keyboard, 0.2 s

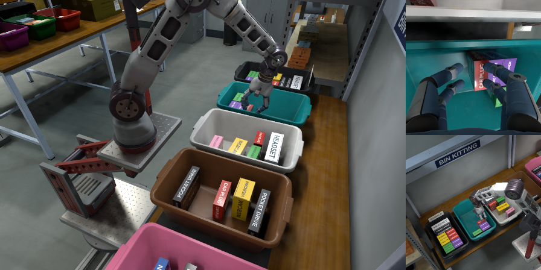R 215 609 922, -20 98 9, -89 -22 39, 36, tips 18 -26 146, 18 26 147, -18 26 147, -18 -26 146. Base. Camera 731, 0 64 77, 100 0 0

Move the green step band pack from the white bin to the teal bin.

> a1 r26 s8 k1 e6 l2
